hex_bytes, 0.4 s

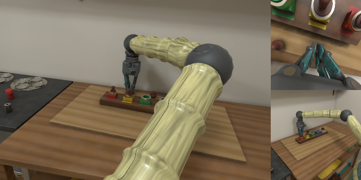R 4 415 907, 0 100 0, -98 0 22, 10. Base. Camera 461, 3 42 91, 100 -7 0

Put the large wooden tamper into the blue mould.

845786603800800800EE9800800800
